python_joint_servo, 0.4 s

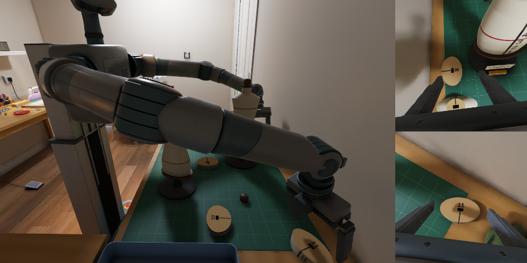R joints 89 37 -113 55 -74 53 -12, 819 -378 72, 26 13 -96, 45 -89 0, 128. L joints 83 34 -102 64 -57 56 -65, 759 179 83, 7 -53 -84, -99 -14 1, 87. Torso joints 698. Base. Camera 563 -780 528, -13 91 -40, 99 13 -2
right.servo_j([1.549, 0.641, -1.972, 0.968, -1.283, 0.929, -0.210])
right.gripper.move(0.128)
left.servo_j([1.452, 0.590, -1.781, 1.112, -1.001, 0.976, -1.141])
left.gripper.move(0.087)
torso.move(0.698)
base.move(0.000, 0.000, 0.000)

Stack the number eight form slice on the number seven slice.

right.servo_j([1.551, 0.642, -1.974, 0.973, -1.285, 0.928, -0.206])
left.servo_j([1.401, 0.449, -1.730, 0.892, -0.961, 1.021, -1.244])
